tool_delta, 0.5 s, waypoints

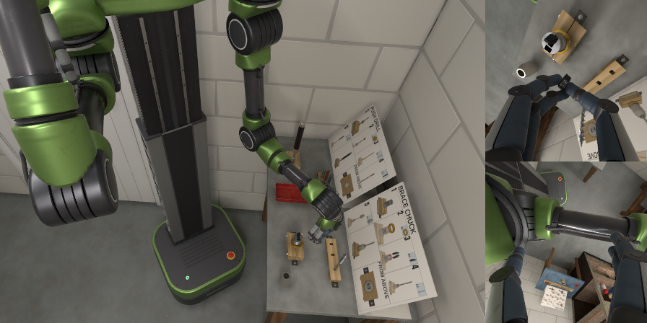R -310 329 496, 0 100 0, 49 0 -87, 126, tips 0 -75 146, 12 74 147, -12 74 147. L 325 1085 524, -17 97 -17, 86 23 46, 0, tips 0 6 143, 12 -15 146, -12 -1 144. Camera 2034, 3 78 63, 100 -4 0

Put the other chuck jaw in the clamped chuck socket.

R500500500500500500500 L540459510500501499500t500490495i500513495m500505498
